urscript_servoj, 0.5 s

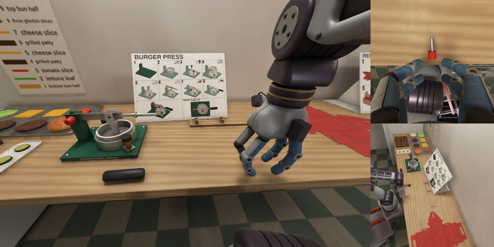R joints 27 -35 136 0 79 79, 465 -76 60, 0 0 -100, -29 -96 0, 35, tips 18 -26 146, 18 26 147, -18 26 146, -18 -26 147. Torso joints 176. Base. Head -21 31. Camera 332 158 291, 80 -31 -51, -36 -93 0
servoj([0.4754, -0.6120, 2.3811, -0.0030, 1.3746, 1.3857])
rq_move(183)
set_thumb([0.018, -0.026, 0.146])
set_index([0.018, 0.026, 0.147])
set_middle([-0.018, 0.026, 0.146])
set_ring([-0.018, -0.026, 0.147])
set_torso([0.176])
set_base([0.000, 0.000, 0.0000])
set_head([-0.3638, 0.5406])

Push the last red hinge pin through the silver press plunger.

servoj([0.4775, -0.5901, 2.4677, -0.0030, 1.2661, 1.3927])
rq_move(184)
